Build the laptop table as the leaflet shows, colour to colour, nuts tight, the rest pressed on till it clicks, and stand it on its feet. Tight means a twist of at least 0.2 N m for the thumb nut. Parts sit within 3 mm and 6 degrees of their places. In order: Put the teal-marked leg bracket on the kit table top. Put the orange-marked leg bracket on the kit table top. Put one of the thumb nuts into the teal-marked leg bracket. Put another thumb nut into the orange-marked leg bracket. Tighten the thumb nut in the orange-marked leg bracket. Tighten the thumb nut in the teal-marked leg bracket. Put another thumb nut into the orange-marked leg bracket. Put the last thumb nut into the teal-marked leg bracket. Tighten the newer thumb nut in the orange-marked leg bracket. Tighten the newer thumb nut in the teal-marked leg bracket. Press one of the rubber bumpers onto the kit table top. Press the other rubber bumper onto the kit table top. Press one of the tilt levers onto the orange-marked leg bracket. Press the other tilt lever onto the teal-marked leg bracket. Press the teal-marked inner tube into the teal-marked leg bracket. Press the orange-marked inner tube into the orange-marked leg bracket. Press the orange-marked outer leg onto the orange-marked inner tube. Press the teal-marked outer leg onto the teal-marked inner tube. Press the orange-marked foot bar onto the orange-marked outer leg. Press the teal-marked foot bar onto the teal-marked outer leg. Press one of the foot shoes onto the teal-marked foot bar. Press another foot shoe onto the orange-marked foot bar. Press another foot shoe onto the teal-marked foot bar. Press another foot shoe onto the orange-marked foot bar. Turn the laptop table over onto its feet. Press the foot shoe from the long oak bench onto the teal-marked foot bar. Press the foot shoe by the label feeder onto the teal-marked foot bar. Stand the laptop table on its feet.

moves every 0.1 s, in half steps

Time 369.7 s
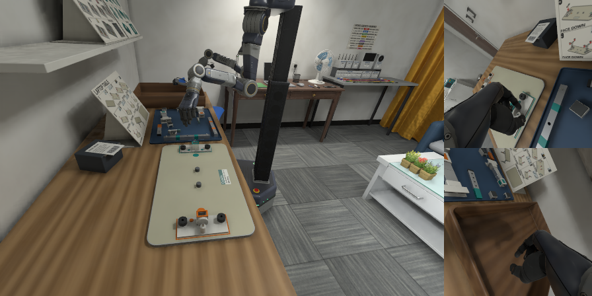C530 R452594638488596525420505440006t515531624i515562625m506543574r490540566l479539560e550568645 L466598466510599497533500594004t515467624i515439625m506456574r490460566l478461559e539568525

R501502503 L468488615498552495500i500499501
L470490616498552495500
L471490614497552496500
L471492614497550496500
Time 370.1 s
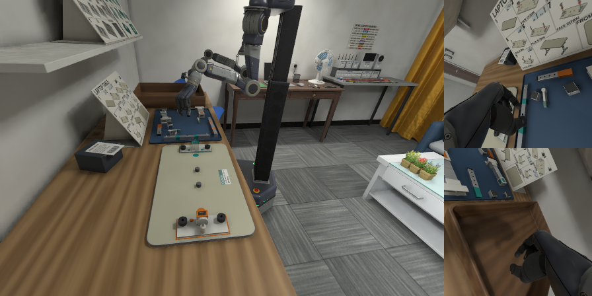C530 R452594638488596525420506441006t515531624i515562625m506543574r490540566l479539560e550568645 L458596495511599489571500570007t515469624i516438626m506456574r490460566l478461559e544568533

L471494614497550496500
L471496614497552498500
L471498614497552498500
L476500606497548498500
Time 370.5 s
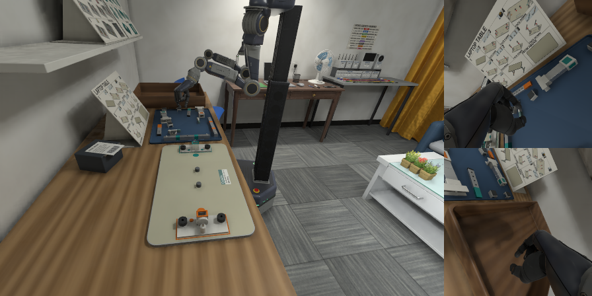C530 R452594638488596525420506441006t515531624i515562625m506543574r490540566l479539560e550568645 L451595521508598481593500537007t515469624i516438626m506456574r490460566l478461559e546568534

L486498563498528499500
L496498520
L500500500502500501500
hold
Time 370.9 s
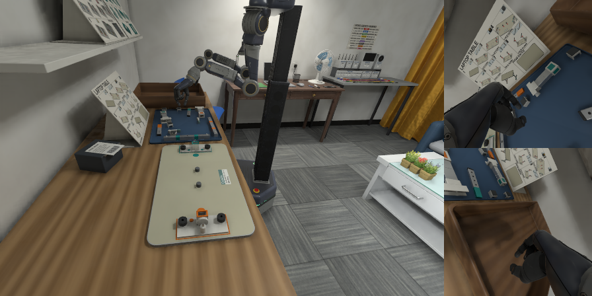C530 R452594638488596525420506440006t515531624i515562625m506543574r490540566l479539560e550568645 L449595526507598480596500530007t515469624i516438626m506456574r490460566l478461559e545568532

hold
L503498499
hold
R501498498 L502498497
hold
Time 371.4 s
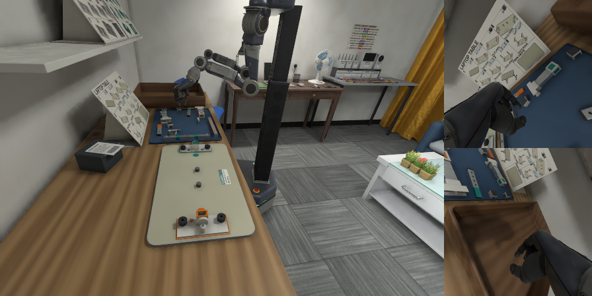C530 R452594638488596525420505440006t515531624i515562625m506543574r490540566l479539560e550568645 L449595525507598481595500530007t515469624i516438626m506456574r490460566l478461559e545568533

hold
hold
L502500501 B500502500
B498507500
B496515500
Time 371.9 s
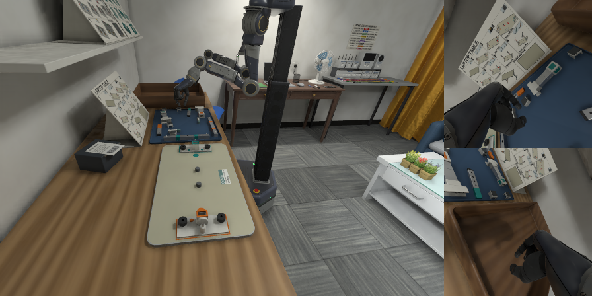C530 R452594637488596525420505440006t515531624i515562625m506543574r490540566l479539560e550568644 L449595525506598480595500530007t515469624i516438626m506456574r490460566l478461559e545568531

R503498495502500501500 B494523500
B492530500
B490537500
B488544500
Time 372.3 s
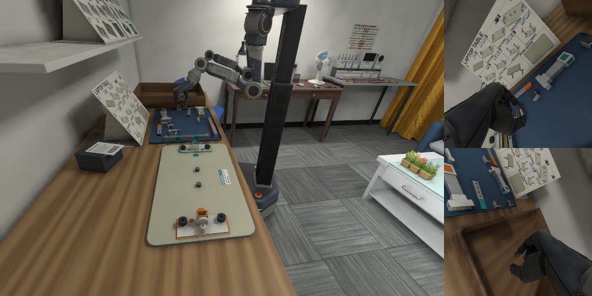C530 R455594624488596525420505440006t515531624i515562625m506543574r490540566l479539560e552568630 L452595511506598481595500530007t515469624i516438626m506456574r490460566l478461559e547568518

B487549500
B486553500
B485558500
B484561500
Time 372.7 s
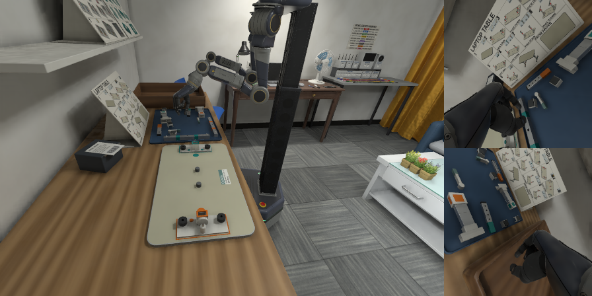C530 R459594599488596525420505440006t515531624i515562625m506543574r490540566l479539560e556568606 L456595487506598480595500530007t515469624i516438626m506456574r490460566l478461559e551568494

B483563500
B482565500
B482566500
B483566500
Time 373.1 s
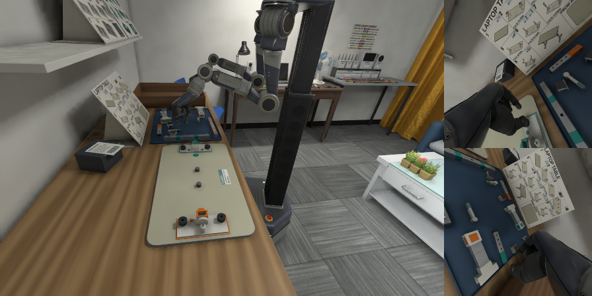C530 R464594569488596526420506441006t515531624i515562625m506543574r490540566l479539560e562568577 L461595457506598481595500530007t515469624i516438626m506456574r490460566l478461559e557568464

B483564500
B483562500
B484559500
B486554500
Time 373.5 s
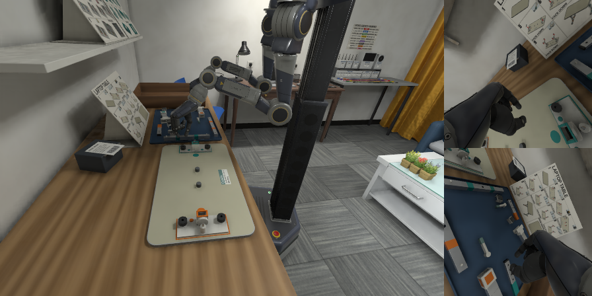C530 R469594540488596526420506441006t515531624i515562625m506543574r490540566l479539560e566568548 L466595428506598481595500530007t515469624i516438626m506456574r490460566l478461559e561568435

B487549500
B488544500
B490539500
B492532500
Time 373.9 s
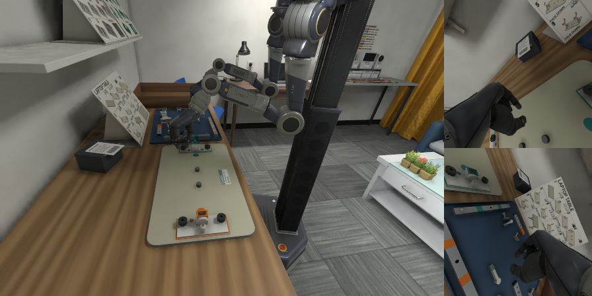C530 R472594520488596526420506441006t515531624i515562625m506543574r490540566l479539560e570568527 L469595407506598481595500530007t515469624i516438626m506456574r490460566l478461559e565568415

B493524500
B495517500
B498509500
hold
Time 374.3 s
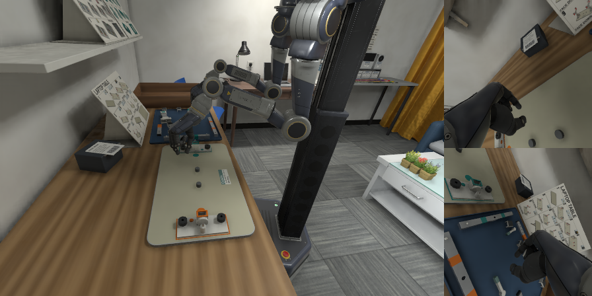C530 R474594511488596526420506441006t515531624i515562625m506543574r490540566l479539560e571568519 L471595399506598481595500530007t515469624i516438626m506456574r490460566l478461559e566568407

hold
hold
hold
hold
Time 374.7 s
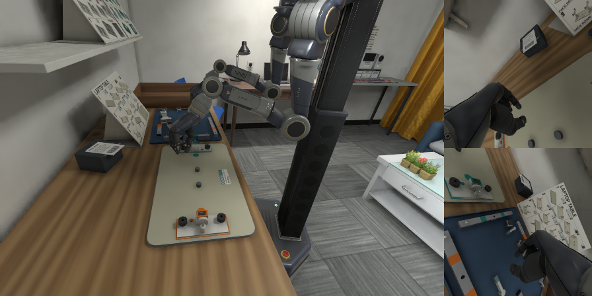C530 R473594512488596526420506441006t515531624i515562625m506543574r490540566l479539560e571568519 L470595400507598481595500530007t515469624i516438626m506456574r490460566l478461559e566568407

hold
hold
hold
R499522538504522505500 L487500552497524501500
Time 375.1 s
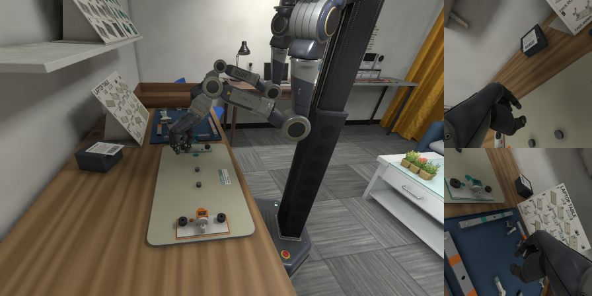C530 R473594512488596526420506441006t515531624i515562625m506543574r490540566l479539560e571568519 L470595400506598481595500530007t515469624i516438626m506456574r490460566l478461559e566568407

R495544575508544511500 L474502605496546500500
R495552587508552511500 L471504619494554499500
R496552582508550511500 L471504619493556501500
R497552551507530508500 L471506619495556502500
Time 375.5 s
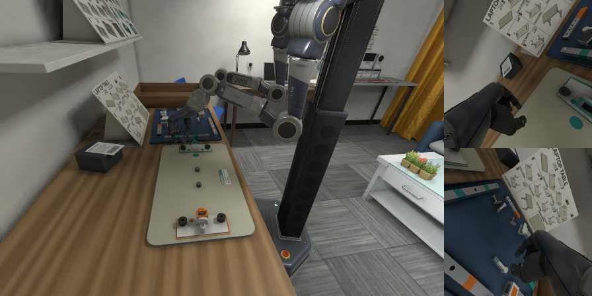C530 R472605530492594534404501473006t515531624i515562625m506543574r490540566l479539560e576568513 L463596424498597475600500491007t515469624i516438626m506456574r490460566l478461559e558568401

R500548521504512505500 L471510619495554502500
R502528505 L469510618496556503500e419482478
L470512616496556503500e415476485
R503500499500500500500 L471514614495556504500e415472496
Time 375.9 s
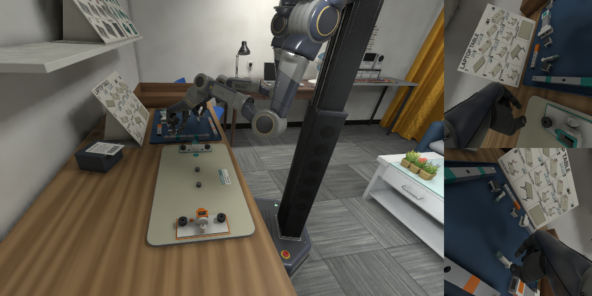C530 R472611532492593536402500478006t515531624i515562625m506543574r490540566l479539560e578568512 L456598450486595474587499451007t515469624i516438626m506456574r490460566l478461559e540564397

L472514617497558505500
L473516615497558505500
L472518613499558506500
L471520610499558506500
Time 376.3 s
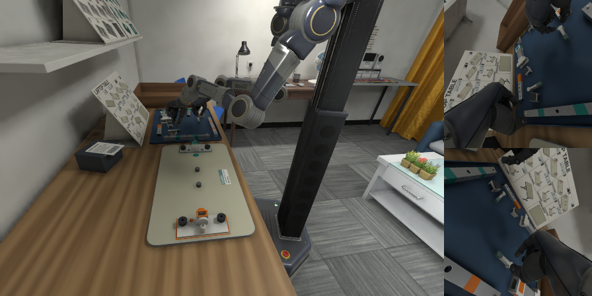C530 R472611532492593536402500478006t515531624i515562625m506543574r490540566l479539560e578568512 L449602473474594478562499422007t515469624i516438626m506456574r490460566l478461559e522556401

L472524601500554504500
L481534567502538505500
L491540532503518504500
L500526509
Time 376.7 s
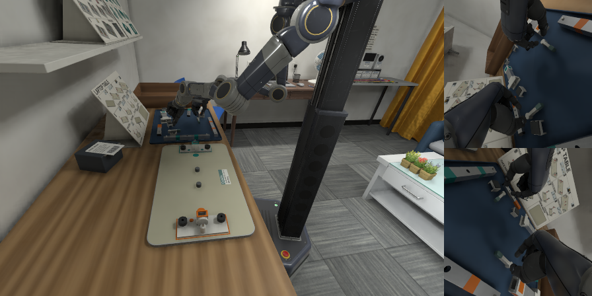C530 R472612533492593536402500478006t515531624i515562625m506543574r490540566l479539560e578568512 L444610492465593487532499405007t515469624i516438626m506456574r490460566l478461559e512549411

L501506498502502501500
L502500497
hold
hold
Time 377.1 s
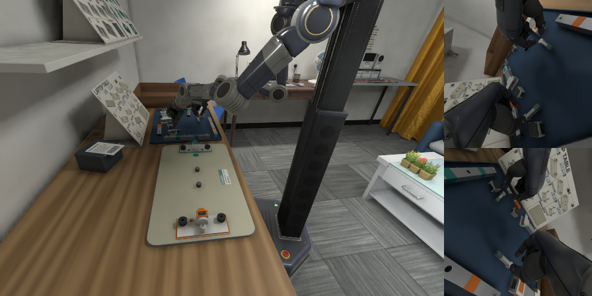C530 R472611532492593536402500478006t515531624i515562625m506543574r490540566l479539560e578568512 L444611492464593488531500405007t515469624i516438626m506456574r490460566l478461559e512549411

R502512501 L501512498502502501500
R502526501 L502526497
R502530501 L504532497500502500500
R502530501 L504530497
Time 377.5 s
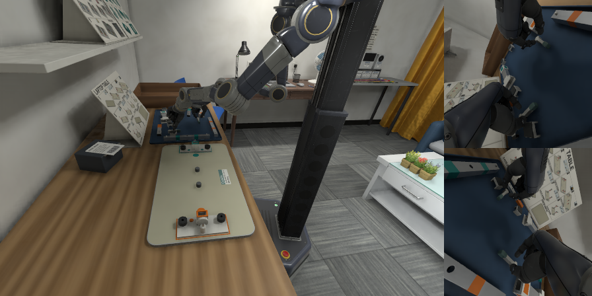C530 R472616533492593536402500478006t515531624i515562625m506543574r490540566l479539560e578568511 L443616492464593489530500405007t515469624i516438626m506456574r490460566l478461559e512549412

R503526499 L502526497
R503518499t500504500i500496500 L501520498t500496500i500505500
R501510498t500505500 L503510499t500495500
R501502498t500505500i501495500 Lt500495500i501506500
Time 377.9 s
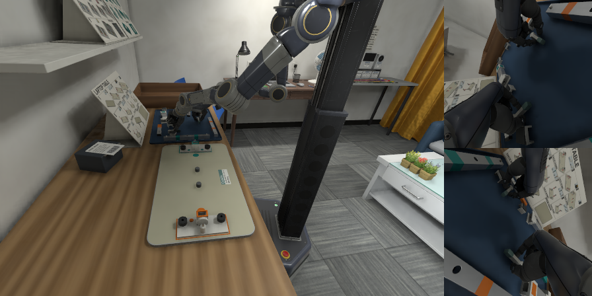C530 R472621533492593536402500478002t515534624i516559626m506543574r490540566l479539560e578568512 L443621492464593489530500404003t515466624i516441626m506456574r490460566l478461559e513549414

Rt500504500i501495500 Lt500496500i501506500
Rt500504500i501495500 Lt500496500i501507500
Rt500501499i500498499 Lt500498499i501504498
Rt501506498i501493497m500500499r500500499l500500499 Lt500493497i501509496m500500498r500500499l501500499
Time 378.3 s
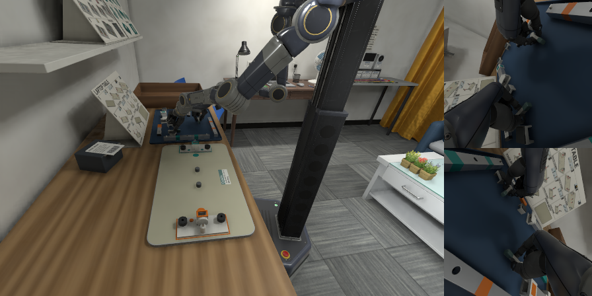C530 R472620533492593536402500478000t515537625i516557626m506543574r490540566l479539560e578568511 L443621492464593489530500405000t515464625i516444627m506456574r490460566l478461559e513549413

Rt501511496i502488495m500500497r500500497l500500497 Lt501488495i502512494m500500497r500500497l501500497
Rt501514495i502486495l501500497 L503494499i502511496m500500497
Rt501512496i502488496m500500497r500500497 L503468499t501493498i501507498m500500497r500500497l501500497e492494486
Rt501513495i502487495m500500497r500500497l501501498 L502440497t501495499i501506498m500500497r500500497
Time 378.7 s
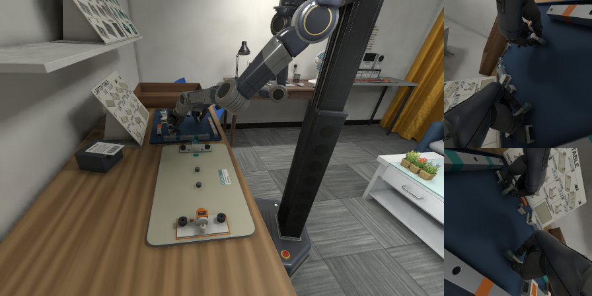C530 R472621533492593536402500478000t515538624i516556625m506544571r490540563l479539557e578568511 L444618492464593489530500405000t515463624i516445626m506456571r490460563l479461556e512549412

Rm500500497l500500498 L505436487500492500500t501494499i501507498m500500497l500500498
R503494499m500500497r500500497l500500498 L511444472500482500500m500500497r500500497l500500498
R503468499t502513496m500500497r500500497l500500498 L517456448500468500500t501491497i501508497m500500497l500499498
R502438497500498500500t502511497i502489496m500500497l500501498 L522464428500456500500t502490497i502510496m500500497r500499498l500499498
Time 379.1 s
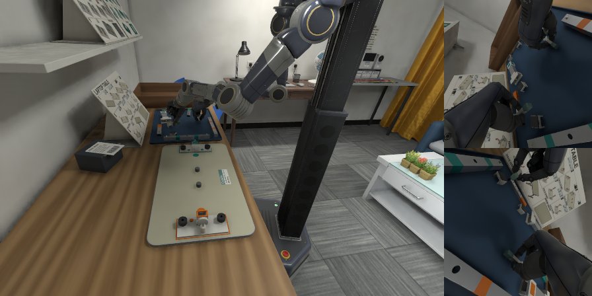C530 R472618533492593536402500478000t515538624i516556625m506544567r491540559l479540554e578568511 L446606485466593484543500410000t515463624i516445626m506456567r490460559l479460554e516553405

R503426481500490500500t501506498i501493498m500500497r500501498l500501498 L525466413500448500500t502489496i502512495m500500497r500499498l500499498
R507426463500478500500t501505498i501495498m500501498 L526468404500442500500t502488496i502513495
R512434433500460500500t501506498i501494498r499502499l500501499 L527472401498440499500t502487495i502514495m500499498r500499498l500499499
R514440409500448500500t501508497i501492497 L528476399498442499500l500499499
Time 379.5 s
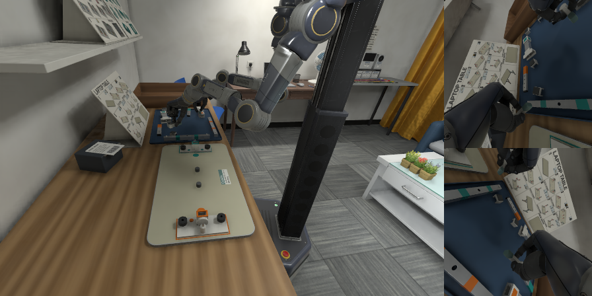C530 R473602524485593534408500461000t515537624i516556625m506545564r490541557l479541552e579568511 L452599464476593473576501435000t515463624i516445625m506456564r490459557l478459552e531561400

R515450399500442500500t501510497i501491497m500500499r499501499 L528478396498442499500r499499499
R517462395500440500500t502511497i502490497r500501499 L529480395498442499500m500500499r499499499e547516494
R518474393500442500500t502512496i502488495m500500499l500500499 L529484395498442499500e541512495
R516484392498442499500t502513496i502487495 L529488395497442498500
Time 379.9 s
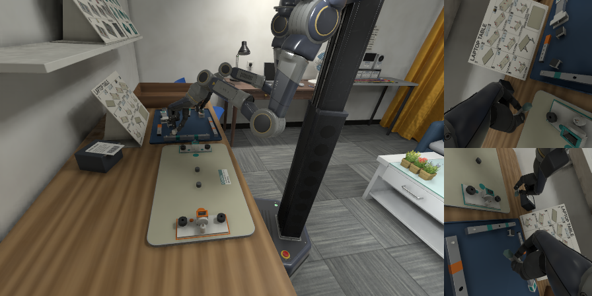C530 R476593500472593525434500425000t515538624i516556625m506545564r490542556l478542551e578568512 L458594441490593465597501475000t515463624i516445626m506455563r490458556l478458551e543565398

R515496394498442499500 L530490393497442498500
R515506394500442500500m500500499 L530492393498442499500
R516516397500442500500 L529496390498442499500
R515526399498442499500e444494544 L529498390498442499500
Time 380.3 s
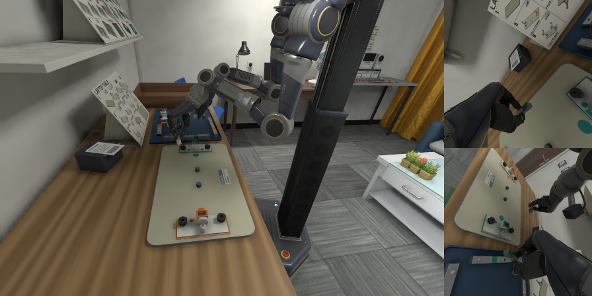C530 R479594476464593511474501403000t515538624i516556625m507545563r490543556l478541551e571568518 L465592416507593464598500519000t515463624i516445626m506455563r490458556l478458551e551567400

R514536400498442499500 L529500390498442499500
R513546411498444499500 L529504390498442499500
R509552439497462501500 L529506390498442499500
R504552472497482501500 L531508391498442499500
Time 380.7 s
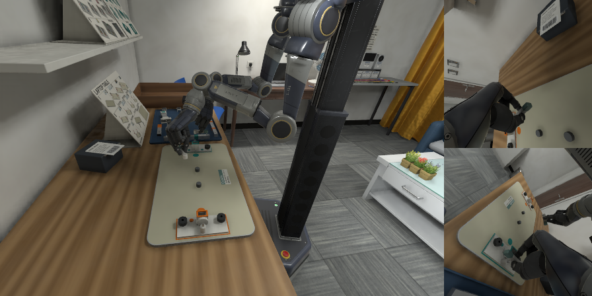C530 R481604457463593496512501401000t515538624i516556625m507545563r490543556l478541551e557566525 L472593392522593471580500560000t515463624i516445626m506455563r490458556l478458551e554568400

R503534490 L531508391498444499500
Rt502511496i502489496 L530510393498444499500e480494478
Rt501506498i501493498 L530514396498442499500
Rt501505498i501495498m500500501l501500501 L529516395498442499500t502489497i502511496r500499500
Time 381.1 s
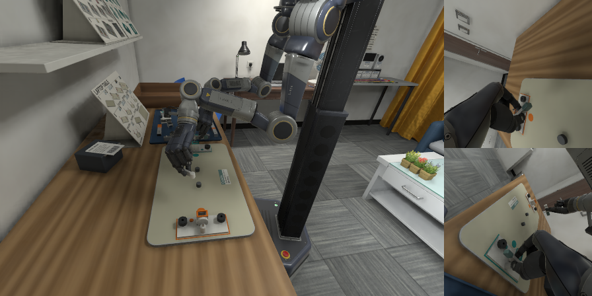C530 R482608455463593494515500401000t515538624i516556625m507545563r490543556l478541551e557566525 L479596368533593483545500589000t515463624i516445626m506455563r490458556l478458551e551567396

Rr500500501 L528518396500444500500t502487496i502513495
Rm500500502 L529520397500444500500
Rl500500501 L530522400498444499500
L528524408498446499500
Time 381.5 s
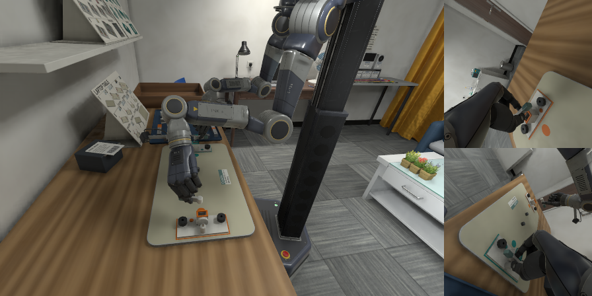C530 R481608455463593494515500401000t515538624i516556625m507545564r490543557l479541552e557566525 L485601345538593499502500600000t515463624i516445626m506455563r490457556l478458551e543564390

L521536438500464500500
L509542471499484502500
L504528493
hold
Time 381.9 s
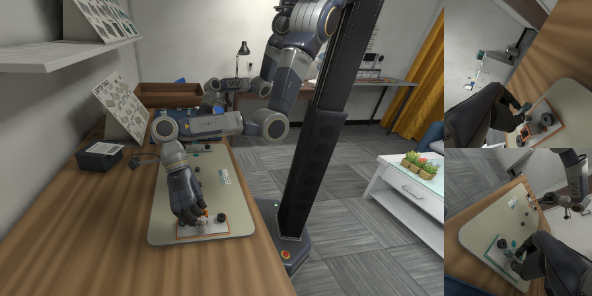C530 R481608455463593494515500401000t515538624i516556625m507545565r490543557l478541552e557566525 L488609337537593506485500599000t515463624i516445626m506455563r490457556l478458551e539561387

L503498504500500500500t502489496i502511496
Lt502493498i501507498
Lt502494498i501506498m500500501
Lr500500501l501500501
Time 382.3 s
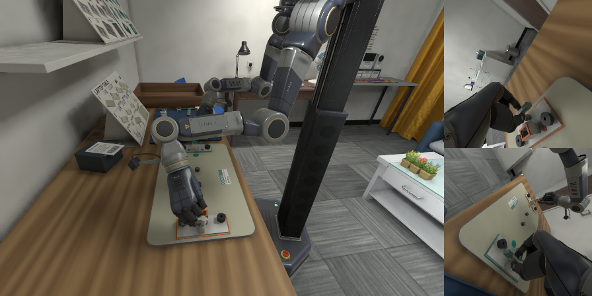C530 R481608455463593494515500401000t515538624i516556625m507545565r490543557l478541552e557566525 L488609337537593506484500599000t516463624i516445626m506455563r490457556l478458551e539561387

Lm500500502
Lt500494498
hold
L503498504
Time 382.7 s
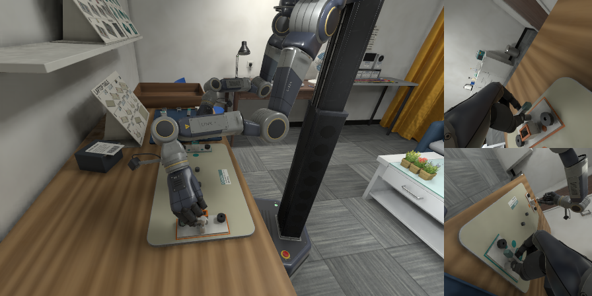C530 R481608455463593494515500401000t515538624i516556625m507545565r490543557l478541552e557566525 L488609337537593506484500599000t516463624i516445626m506455565r490457557l479458552e539561387

hold
hold
hold
R500502504499500497500 L501502503493504501500
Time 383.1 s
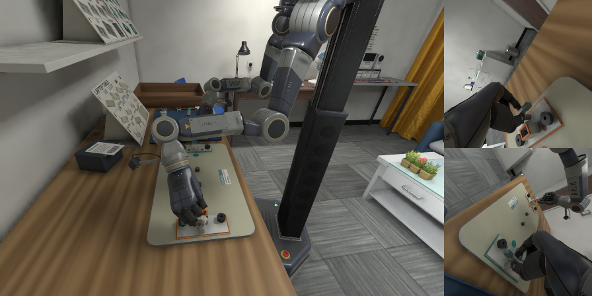C530 R481608455463593494515500401000t515538624i516556625m507545565r490543557l478541552e557566525 L488609337537593506485500599000t516463624i516445626m506455565r490457557l479458552e539562387

R499506506498500492500 L502506505488506500500
R502508505 L502506505493504501500
R503508502 L501506503497502501500
R502510501 L503508499
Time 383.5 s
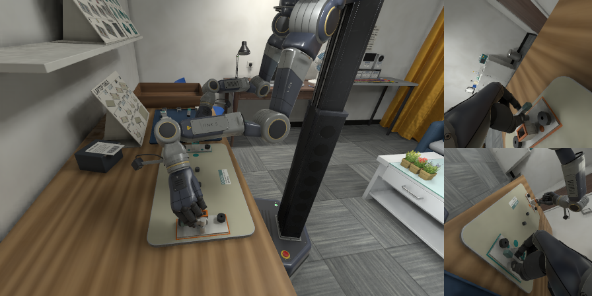C530 R481610456467594493515498401000t515538624i516556625m507545565r490543557l478541552e556565526 L488610337537593500488505599000t515463624i516445626m506455565r490457557l479458552e541562388

R502510501 L504510500
L503506502
hold
R503500502
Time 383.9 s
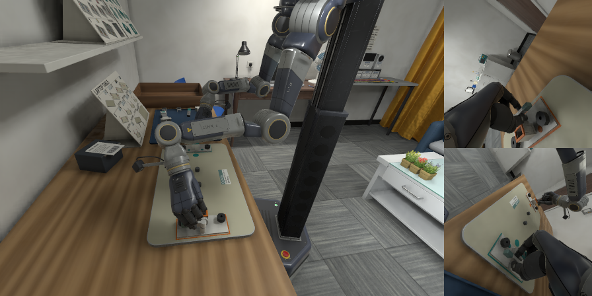C530 R481612456467594493515498401000t515538624i516556625m507545565r490543557l478541552e556566526 L488612337537593500488505599000t515463624i516445626m506455565r490457557l479458552e541563388

hold
L502498501
hold
hold
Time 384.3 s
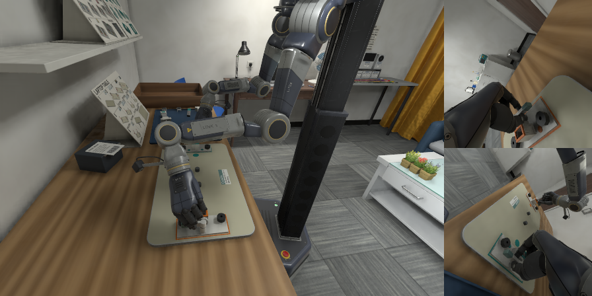C530 R481612456467594493515498401000t515538624i516556625m507545565r490543557l478541552e556566526 L488612337537593500488505599000t515463624i516445626m506455565r490457557l479458552e541563388

hold
hold
R503498502
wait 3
R503500502t502504499i501496499 Lt501495499i501505499
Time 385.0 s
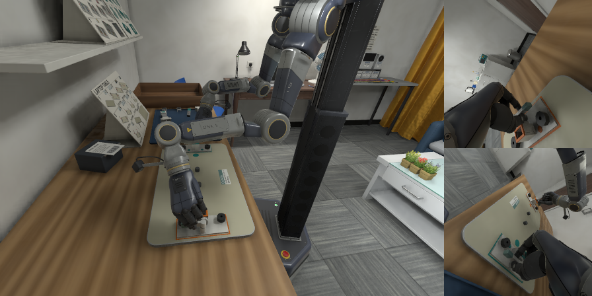C530 R481612456467594493515498401000t515538624i516557625m507545565r490543557l478541552e556566526 L488612337537593500488505599000t515463624i516445626m506455565r490457557l479458552e541563388

Rt500501500i500499500 Lt500498500i500502500
Rt500499500i500501500 Lt500501500i500499500
Rt500498500i500502500 Lt500502500i500498500
Rt500497500i499503500 Lt500503499i500497499
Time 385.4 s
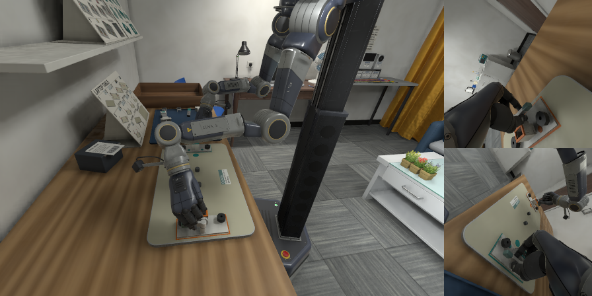C530 R481612456467594493515498401001t515536624i516558625m507545565r490543557l478541552e556566525 L488612337537593500488505599001t515465624i516443626m506455565r490457557l479458552e541563388

Rt500497500 Lt500504500i499496500
Ri499502500m500499503r500499502l500499502 Li499495500m500500502r500501502l500501501
Rt500498500i500502500m500498504r500498504l500499504 Lt500501501i499496500
Rm500500503r500500504 Lm500500502l500501502
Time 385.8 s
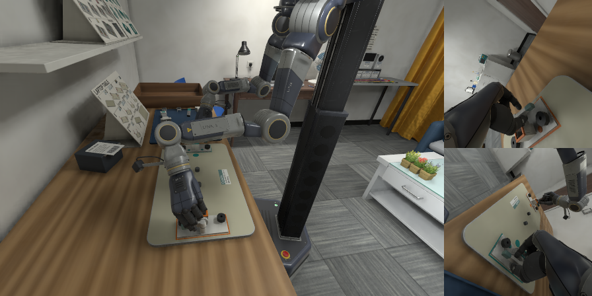C530 R481612456467594493515498401004t515533624i515561626m507544567r490542559l478541553e556566525 L488612337537593500488505599006t515468624i515439626m506455566r490458558l479459553e541562388

Rm500500502r500500504l501499504 Lm500500502r500500502
R502498501t501499500m500500502 Ll500500502
R502494501r500500502l501499503 L502494501m500500502r500500502
R502488501m500500502r500500502 L502488501t499501499m500501501
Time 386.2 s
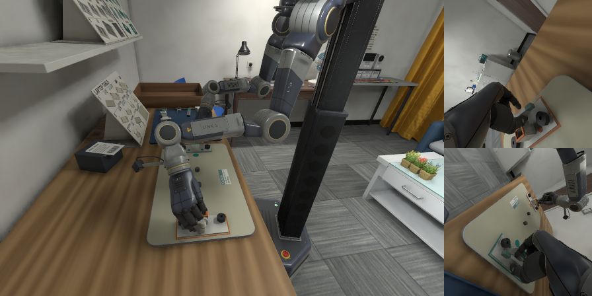C530 R481612456467594493515498401005t515532624i516562626m507544570r490541563l479539558e556566526 L488612337537593500488505599007t516468625i515437626m507455568r490458561l478459555e541562388

R502480501m500500502 L502478501m500501501r500501501l501500501
R501474503m500500502r500499501 L504472500t500501500m500501503r500500502l500500502
R491476509m499500502r500499501 L516476495m500501503r500500502
R479482513m499500502 L528484490m500501503r500500502l500500502
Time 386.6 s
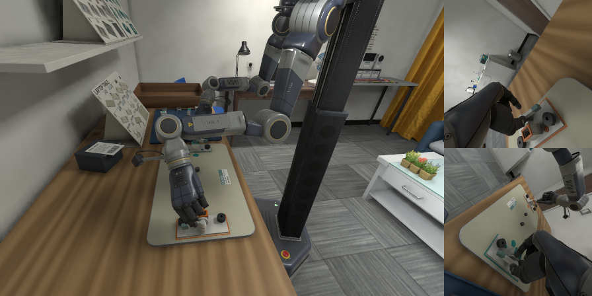C530 R481607456467594493515498401006t515532624i516562626m507543572r490541565l479539560e555565526 L488607337537593500488505599007t515469624i515437626m507456571r490459563l478460557e542563388

R476494514m500500502 L529494489m500500502r500500502
R481504510 L525504489
R490510506 L516510493m500499501r500501501l500501501
R499512502 L507512499r500501501
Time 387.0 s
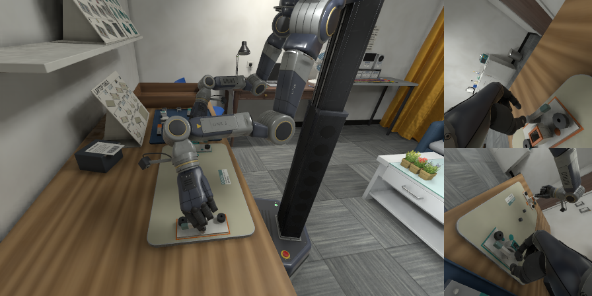C530 R476607458467594493515498401006t515532624i516562626m506543574r490540566l479539560e551564527 L494607334537593500488505599007t515469625i515437626m507457573r490459565l478460558e545564390

R502512501 L503510502
R503508502 L503508502r500500501l501500501
R503508504 L503508502
Ll501500501
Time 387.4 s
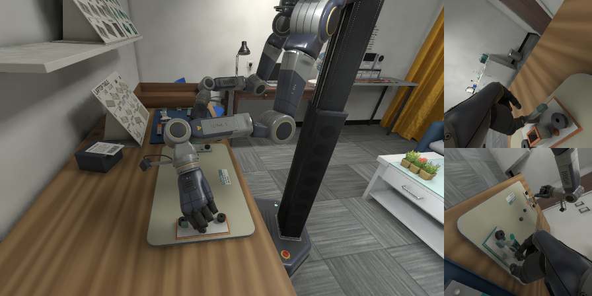C530 R476608459466594493515498401006t515532624i515562626m507543574r490540566l479539560e551564527 L494609334537593499488505599007t513468624i515437626m507456574r490460566l479460559e545564390

R503504502 L503504502
R504500500 L502500501t503501500e502500492
R504492500 L502492501
R504486500 L503486502
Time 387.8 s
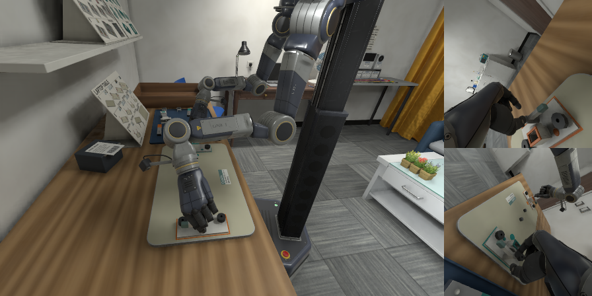C530 R476608458467594493515498401006t515532624i516562626m507543574r490540566l479539560e551564527 L494608334537593500488505599007t515469624i515437626m507456574r490460566l479461560e546564389

L503488502
Lt499500500
R501498503
hold
hold
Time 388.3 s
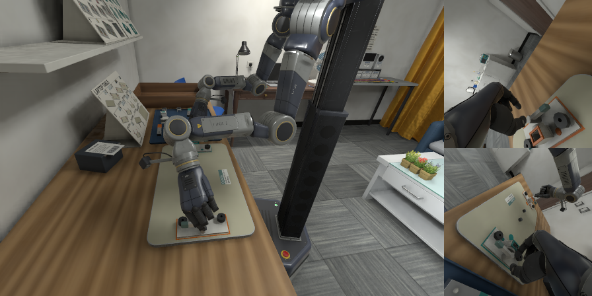C530 R476607459467594493515498401006t515532624i516562626m507543574r490540566l479539560e551564527 L494607334537593500488505599008t515469624i515437626m507456574r490460566l479461560e546564389

hold
R500476512502506501500t500493501i500507500 L502478501
R497458530503516504500 L502460501
R490466568505532507500i499506500 L502470501
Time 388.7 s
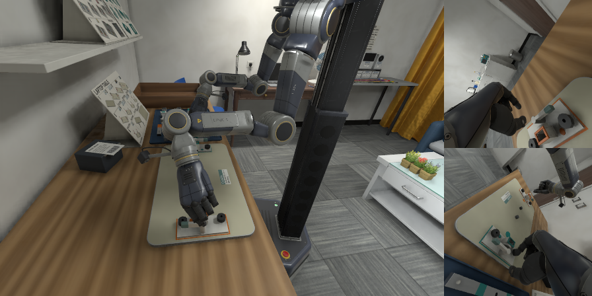C530 R475601464464593498506500400014t515526625i516568626m507543574r490540566l479539560e553565528 L494602334537593500488505599008t515469624i515437626m507456574r490460566l479461560e545564388

R481484599509546509500 L503490502
R478492614509552512500
R477494615511552513500
R477498615512550511500
